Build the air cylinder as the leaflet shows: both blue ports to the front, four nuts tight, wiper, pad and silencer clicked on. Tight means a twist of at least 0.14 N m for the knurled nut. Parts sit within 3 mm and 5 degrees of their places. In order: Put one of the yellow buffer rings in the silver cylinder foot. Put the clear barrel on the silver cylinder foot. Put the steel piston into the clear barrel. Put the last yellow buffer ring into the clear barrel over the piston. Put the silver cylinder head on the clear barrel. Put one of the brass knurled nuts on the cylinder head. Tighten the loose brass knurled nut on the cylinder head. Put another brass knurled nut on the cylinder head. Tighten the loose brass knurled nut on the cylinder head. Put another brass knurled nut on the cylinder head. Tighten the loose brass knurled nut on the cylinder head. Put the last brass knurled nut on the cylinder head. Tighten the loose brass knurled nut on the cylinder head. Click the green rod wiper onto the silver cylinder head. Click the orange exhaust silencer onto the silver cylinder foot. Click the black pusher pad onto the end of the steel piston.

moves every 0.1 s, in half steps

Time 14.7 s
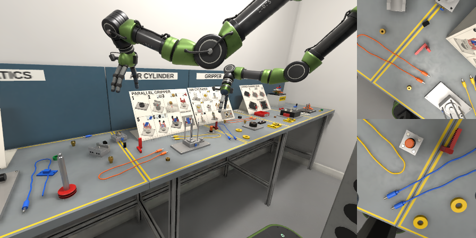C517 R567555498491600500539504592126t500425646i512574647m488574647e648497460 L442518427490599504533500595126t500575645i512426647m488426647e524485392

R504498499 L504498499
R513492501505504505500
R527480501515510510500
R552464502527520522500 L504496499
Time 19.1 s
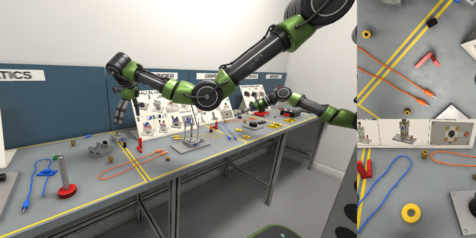C517 R606561503465554576585483550126t500427646i512571647m488571647e705547414 L442552426488599504532500595126t500575645i512426647m488426647e524519391

R502560499 L495480414503484524500
R503576497t500511499i500489499m500489499 L492472388503480532500
R503588497t500511499i500490499m500490499 L490468372504476536500
R503588497t500511500i500489500m500489500 L489466362504476538500
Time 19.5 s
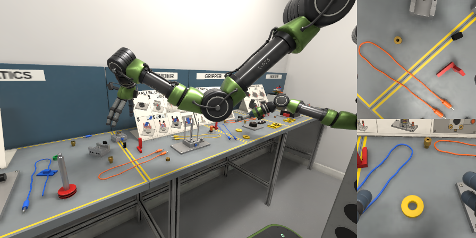C517 R606573502465554577585483550096t500443645i512556646m488556646e706547413 L439548409471596504521503598126t500575645i512426647m488426647e530526384

R502576499t500512500i500488500m500488500 L488466358503474541500
R502560499t500513500i500487500m500487500 L488468358503474541500
R502538499t500512500i500488500m500488500 L488468358503474541500
Rt500512500i500488500m500488500 L488466358503474541500
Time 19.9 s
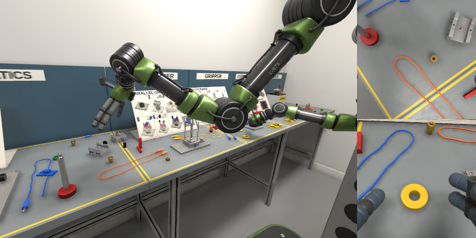C517 R606583502466554577585483550067t500458645i512542646m488542646e707547413 L436543386451587501506503600126t500575645i512426647m488426647e538532375

Rt500503500i500498500m500498500 L488466360503474541500
Rt500511498i500491499m500491499 L489468368504476538500
Rt500505500i500495500m500495500 L492474390503480532500
Rt500510498i500492499m500492499 L495480414503484524500
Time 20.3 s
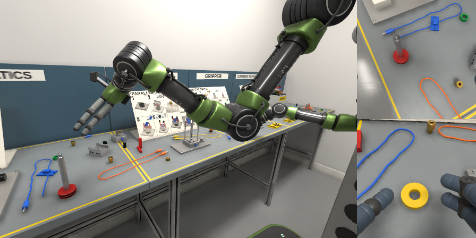C517 R606583502465554577585483550050t500467645i512534646m488534646e707547413 L433538366435576495494501600126t500575645i512426647m488426647e545536368

Rt500500501i500499501m500499501 L498486447500490516500
L498492471
hold
hold
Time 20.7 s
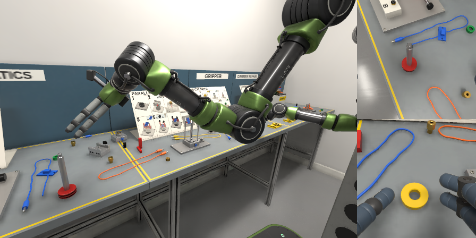C517 R606583502465554576585483550050t500466646i512533647m488533647e707547413 L432537361431572493490500600126t500575645i512426647m488426647e547537366

Rt500499500
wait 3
R504498499 L504496499
R506498498 L506496498
hold
hold
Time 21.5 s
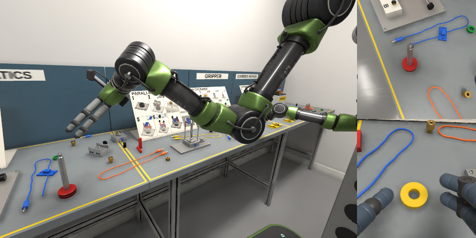C517 R607583502465554576585483550051t500466645i512533647m488533647e707546413 L433537361431572493490500600126t500575645i512426647m488426647e547537366

hold
hold
R496512507
R491524513498500501500
R487538520
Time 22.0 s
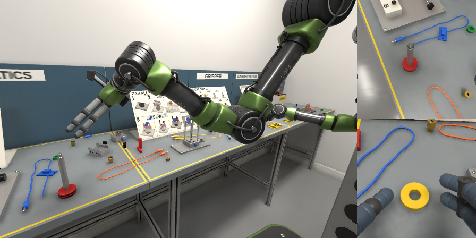C517 R606585504465555576585483550051t500466645i512533647m488533647e706547413 L433537361431572493490500600126t500575645i512426647m488426647e547537366

R487544522
R489544522500500500500
R495536518
R499522511
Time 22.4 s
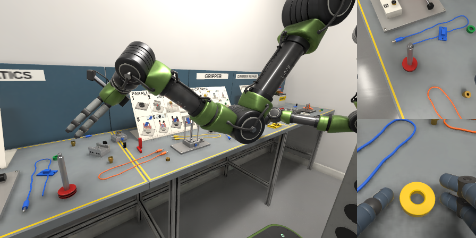C517 R604592507466555576585483550051t500466645i512533647m488533647e702548416 L433537361431572493490500600126t500575645i512426647m488426647e547537366

hold
hold
hold
hold
Rt500504500i500495499m500495499
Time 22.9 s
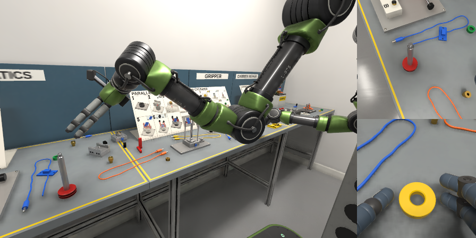C517 R604592507465555576585484550050t500466645i512533647m488533647e702548416 L433537361431572493490500600126t500575645i512426647m488426647e547537366

Rt500507501i500493500m500493500
R502502499t500504499i500497499m500497499
R502502499t500507498i500494499m500494499
Rt500508498i500494499m500494499
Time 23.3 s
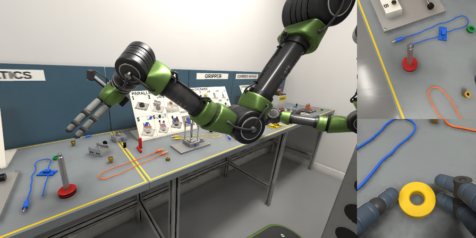C517 R604593507465555576585484550037t500473644i512527646m488527646e702548416 L433537361431572493490500600126t500575645i512426647m488426647e547537366

hold
Rt500504500
Rt500501500i500500501
R502498499t500500501i500501500m500496499
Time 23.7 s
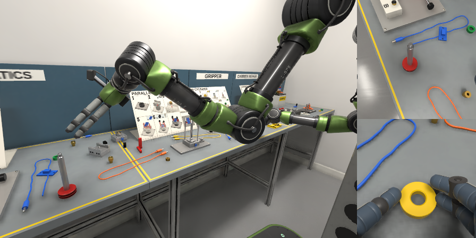C517 R604593507466555576585483550034t500474645i512523646m488528646e702548416 L433537361431572493490500600126t500575645i512426647m488426647e547537366

R502496499
Rt500502500m500495500
R502496499
R502492499
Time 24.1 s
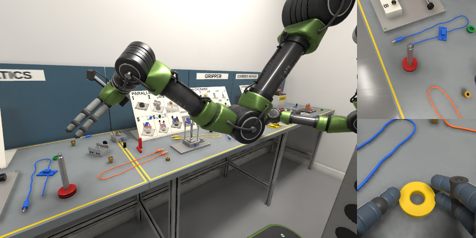C517 R604592507466555576585483550035t500474645i512524646m488527647e702548416 L433537361431572493490500600126t500575645i512426647m488426647e547537366

R502478499
R504464499t500503499i500499500m500496499
R502454499
R502456499
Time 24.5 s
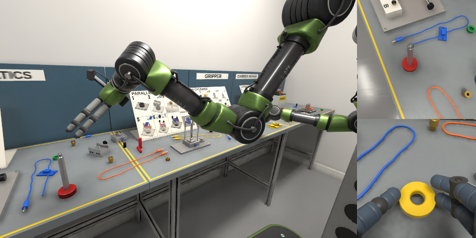C517 R604587507465555576585483550034t500474645i512523646m488527647e702548416 L433537361431572493490500600126t500575645i512426647m488426647e547537366

R502466499
hold
hold
hold
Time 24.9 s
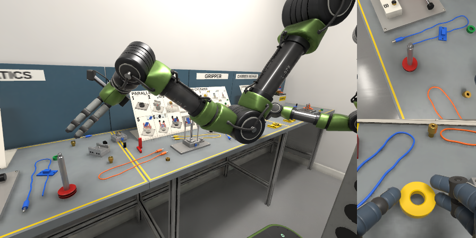C517 R604584507466555576585483550034t500474645i512523646m488527647e702548416 L433537361431572493490500600126t500575645i512426647m488426647e547537366

hold
R488486487
R469472471500498500500
R445456451500496500500
R424450434500494500500
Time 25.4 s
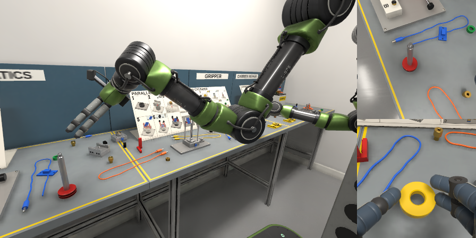C517 R599581504465555576584483551034t500474645i512523646m488527647e702548417 L433537361431572493490500600126t500575645i512426647m488426647e547537366

R408446422500494500500
R398446416
R391448414500496500500
R389450414498494501500
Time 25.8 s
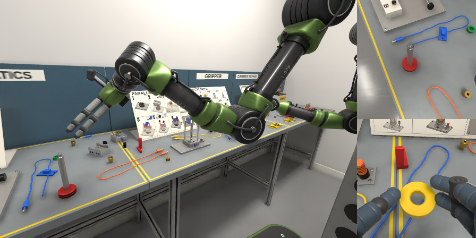C517 R584573492464555575583483553034t500474645i512523646m488527647e697549423 L433537361431572493490500600126t500575645i512426647m488426647e547537366

R389450414498494501500
R390448416498494501500
R388444419500494500500
R389440421500494500500
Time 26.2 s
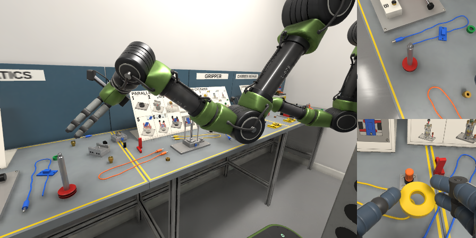C517 R565565479462555574581483555034t500474645i512523646m488527647e684549428 L433537361431572493490500600126t500575645i512426647m488426647e547537366

R388438425500494500500
R389436427
R389434429498496501500
R387432429498494501500
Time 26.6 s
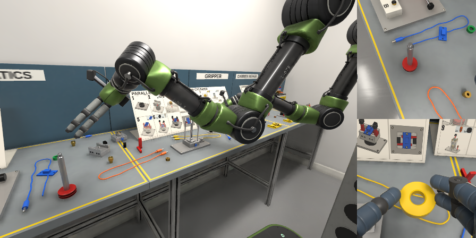C517 R547555467460555573580482557034t500474645i512523646m488527647e666546429 L433537361431572493490500600126t500575645i512426647m488426647e547537366

R387436428
R388442425500494500500
R391462420500494500500
R401482419500494500500i500499500m500495498
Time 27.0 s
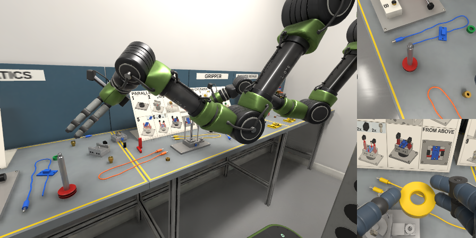C517 R528546456458556572578482559034t500474645i512523646m488527647e648539426 L433537361431572493490500600126t500575645i512426647m488426647e547537366

R425506430m500495499
R449522444499494502500t500504499
R476522465i500499500m500494499
R491514482m500495499
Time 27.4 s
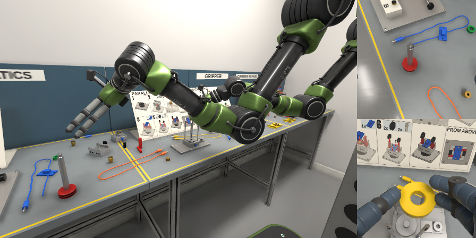C517 R517548446457556571577482561033t500474645i512522646m488527647e640534423 L433537361431572493490500600126t500575645i512426647m488426647e547537366

R500506492500498500500t500502500i500501501
R501502498
Ri500501500
hold
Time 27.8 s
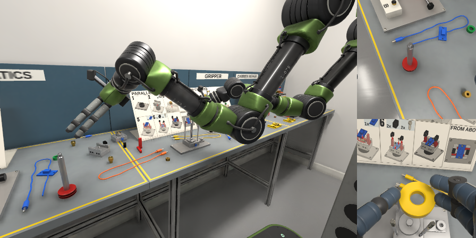C517 R517549445456556570577482562034t500474645i512523646m488527647e640534423 L433537361431572493490500600126t500575645i512426647m488426647e547537366

hold
R502502499499500502500
R500510500
R499526498499500502500
R499544498
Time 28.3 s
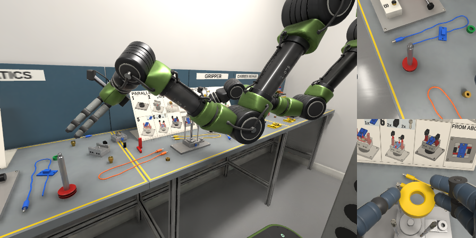C517 R517551445456556570577483562034t500474645i512523646m488527647e640534423 L433537361431572493490500600126t500575645i512426647m488426647e547537366

R501570498
R502592499
R502606499
R502610499
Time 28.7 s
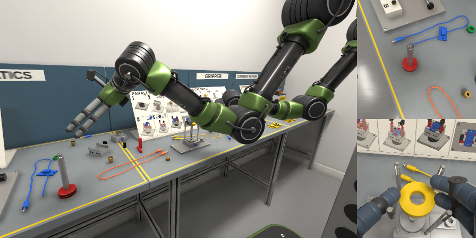C517 R516564445456556570577483562034t500474645i512523646m488527647e641535423 L433537361431572493490500600126t500575645i512426647m488426647e547537366

R504600499
R504584499
R503560497
R503542497
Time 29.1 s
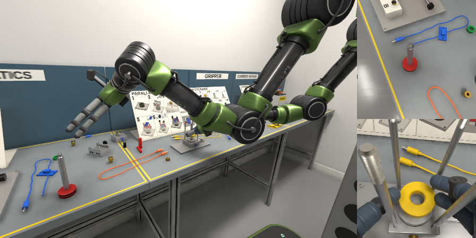C517 R516579445456556570577483562034t500474645i512523646m488527647e641534423 L433537361431572493490500600126t500575645i512426647m488426647e547537366

hold
R504512499
R502502499
hold
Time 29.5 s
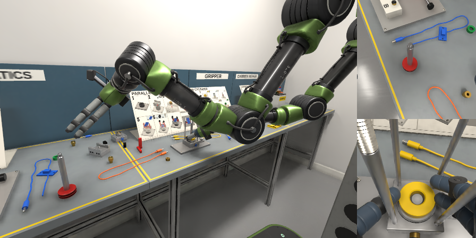C517 R516582445455556570577484562034t500474645i512523646m488527647e641534423 L433537361431572493490500600126t500575645i512426647m488426647e547537366

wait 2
Rt500502500m500498500
R504496499t500499500m500499500
Rt500498500i500502500m500502500
R504490499t500497500i500503500m500503500
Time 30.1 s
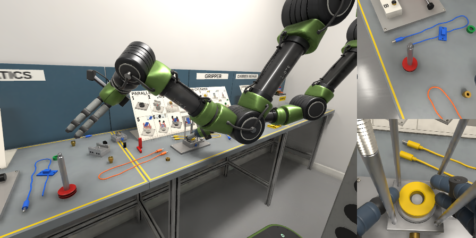C517 R516582445455556570577484562037t500472646i512524646m488528647e641534423 L433537361431572493490500600126t500575645i512426647m488426647e547537366

R502472499t500496500i500505500m500504500
R502446499t500495500i500507500m500505500
R502414499m500503500
R502390501i500504501
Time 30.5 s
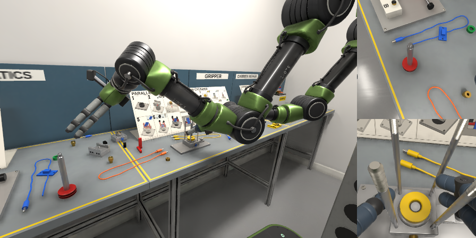C517 R516573445455556570577484562047t500467646i512530646m488532647e641535423 L433537361431572493490500600126t500575645i512426647m488426647e547537366

R502374501i500504501
R502372501i500503501
R504388499i500501500
R504412499
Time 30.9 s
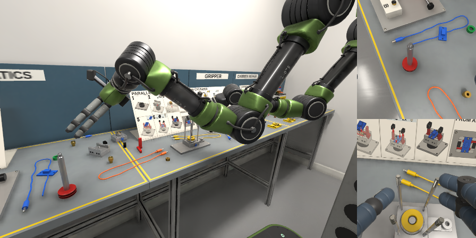C517 R516554445455556570577484562049t500467646i512533647m488532647e641534423 L433537361431572493490500600126t500575645i512426647m488426647e547537366

R504444499
hold
hold
hold
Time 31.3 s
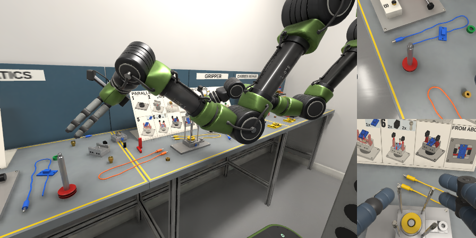C517 R516549445455556570577484562049t500467646i512533647m488532647e640534423 L433537361431572493490500600126t500575645i512426647m488426647e547537366

hold
hold
R516488512496500501500
R532480526494500500500
R558476551491500498500
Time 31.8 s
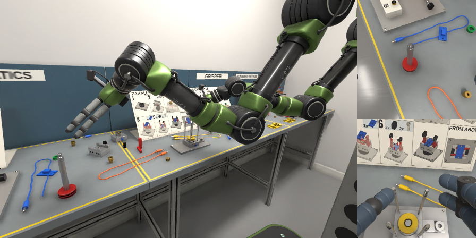C517 R519548448455557569577485562049t500467646i512533647m488532647e641534424 L433537361431572493490500600126t500575645i512426647m488426647e547537366

R577480570493500498500
R592484585493500498500
R598490593
R601492597493502498500
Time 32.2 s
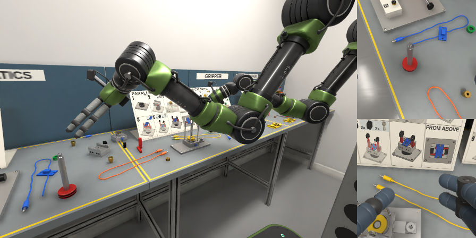C517 R533545461456560566576487563049t500467646i512533647m488532647e650540428 L433537361431572493490500600126t500575645i512426647m488426647e547537366

R601494597493502498500
R601496597493502498500
R602498598493500498500
R600500601493500498500
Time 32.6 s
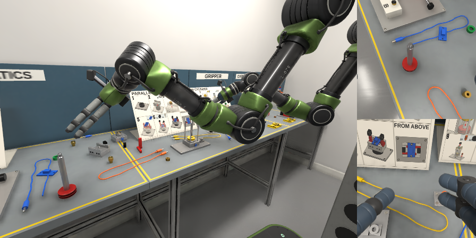C517 R549545476456563564576488564049t500467646i512533647m488532647e662544433 L433537361431572493490500600126t500575645i512426647m488426647e547537366

R600500601493500498500
R599504601493502498500
R597508602491500496500
R593512605489498497500
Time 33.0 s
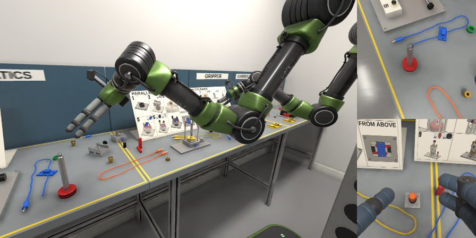C517 R564546493457567560576491564049t500467646i512533647m488532647e670546436 L433537361431572493490500600126t500575645i512426647m488426647e547537366

R592516607487494499500
R590520608487492499500
R588524608485490500500
R581526606485490500500
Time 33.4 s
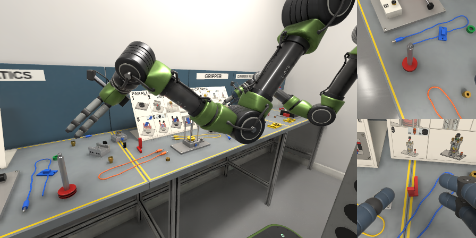C517 R578550510455572553573496568049t500467646i512533647m488532647e675546440 L433537361431572493490500600126t500575645i512426647m488426647e547537366

R575526600487492499500
R563522584489494499500
R549518565492496500500
R532510539
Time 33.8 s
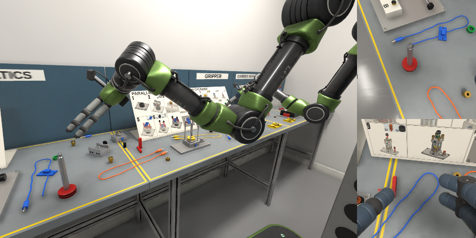C517 R587554523453575547570500571049t500467646i512533647m488532647e675546446 L433537361431572493490500600126t500575645i512426647m488426647e547537366

hold
R508500506
hold
hold
hold
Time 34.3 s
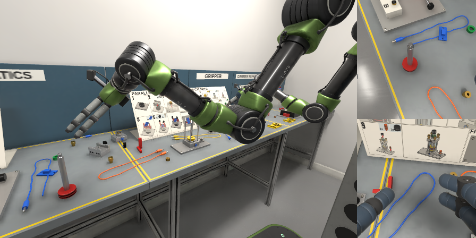C517 R589554524453575546570500571049t500467646i512533647m488532647e676545447 L433537361431572493490500600126t500575645i512426647m488426647e547537366

B501497501
B503488504
B507476509
B511464513
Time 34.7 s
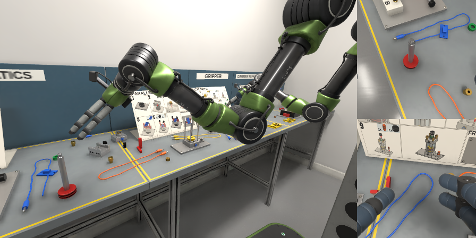C517 R590554526452575546569500572049t500467646i512533647m488532647e679545451 L436538361432573493489500599126t500575645i512426647m488426647e551537368

B514454516
B516446519
B517441521
B518439521
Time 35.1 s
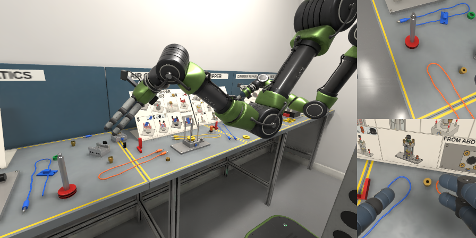C517 R600554539450575543565500576049t500467646i512533647m488532647e692545468 L456536366432572488484500599126t500575645i512426647m488426647e569537379

B518440521
B517444520
B515451518
B512459514
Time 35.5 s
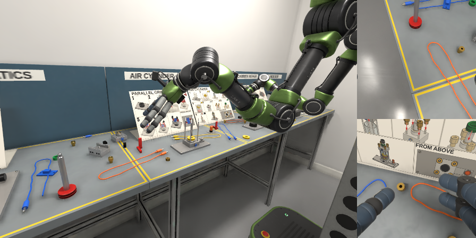C517 R609554554447575540561500580049t500467646i512533647m488532647e705545487 L475536372432572484478500597126t500575645i512426647m488426647e587537391

B509470511
B505483506
hold
hold
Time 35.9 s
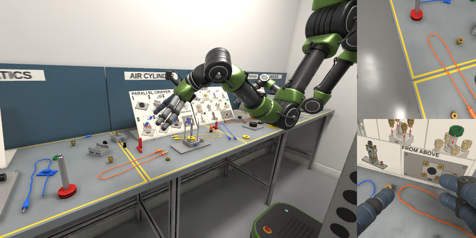C517 R613554559446575539559501581049t500467646i512533647m488532647e710545494 L483536375433572483476500597126t500575645i512426647m488426647e594537396

hold
hold
hold
hold
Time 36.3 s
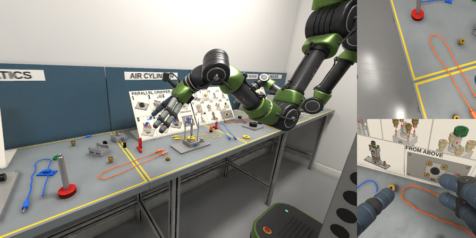C517 R612554558446575539559500581049t500467646i512533647m488532647e709545494 L482537374433572483476500597126t500575645i512426647m488426647e594537396

hold
hold
hold
hold
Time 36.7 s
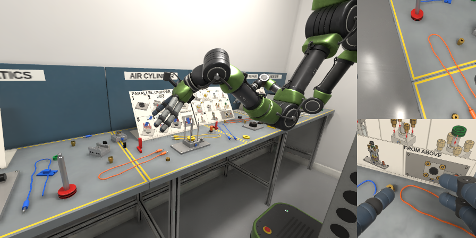C517 R612554558446575539559500581049t500467646i512533647m488532647e709545494 L482537374433572483476500597126t500575645i512426647m488426647e594537396

hold
hold
R514500521501502502500t500493500i500506500m500506500
R524500543503506503500t500485500i500514500m500515500
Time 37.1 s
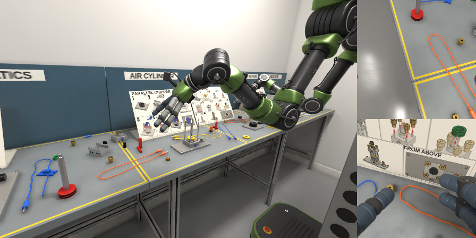C517 R612554559446575539559500581051t500465646i512534647m488533647e709545494 L482537374433572483476500597126t500575645i512426647m488426647e594537396

R537502575503510503500
R548502599504512505500i500509500
R557504617504514507500
R562506626506516507500
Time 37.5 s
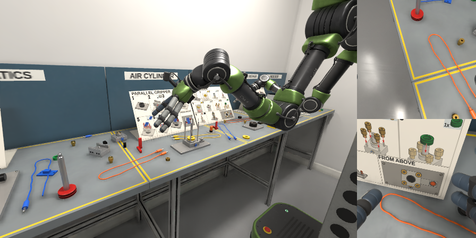C517 R619555572447573543563501577077t500452646i512546647m488546647e710545498 L482537374433572483476500597126t500575645i512426647m488426647e594537396

R565506629506518507500
R563504630506518507500
R563506630506518507500
R558506633506518507500
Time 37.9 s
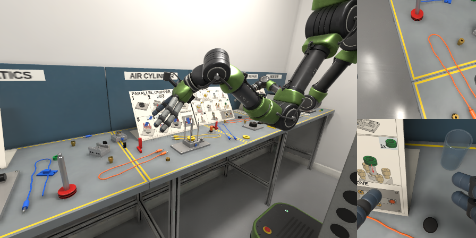C517 R628556593448569550570501571078t500452646i512546647m488547647e711542506 L482537374433572483476500597126t500575645i512426647m488426647e594537396

R546512635506518507500
R527518634506522507500
R492526621498536501500
R460532602492546494500
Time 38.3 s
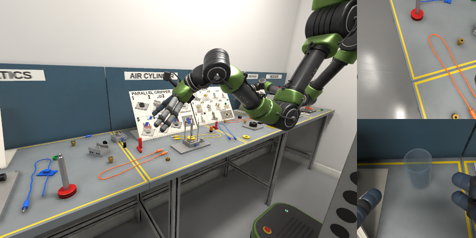C517 R633559615453567558578502562078t500452646i512546647m488547647e709538516 L482537374433572483476500597126t500575645i512426647m488426647e594537396

R441530570489546491500
R438524540489538491500
R457514516494526493500
R478504504497514497500
